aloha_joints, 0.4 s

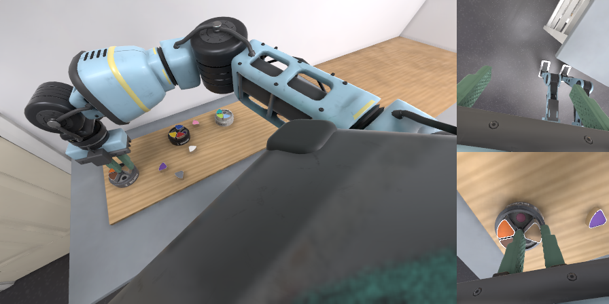R joints 127 7 -103 74 -80 80 -88, 558 -1 864, 0 1 -100, -46 -89 0, 23. L joints 6 114 39 132 115 -85 53, 360 318 998, -1 0 -100, 0 -100 0, 110. Torso joints 360. Base. Head -46 54. Camera 181 -52 1251, 41 -42 -81, -72 -70 0
[0.113, 1.990, 0.682, 2.297, 2.011, -1.484, 0.930, 1.00, 2.214, 0.126, -1.805, 1.294, -1.397, 1.388, -1.530, 0.21, 0.360, 0.000, 0.000, 0.000, -0.800, 0.949]

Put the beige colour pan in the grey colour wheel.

[0.113, 1.990, 0.682, 2.297, 2.010, -1.484, 0.930, 1.00, 2.211, 0.126, -1.806, 1.294, -1.400, 1.385, -1.529, 0.18, 0.360, 0.000, 0.000, 0.000, -0.799, 0.948]
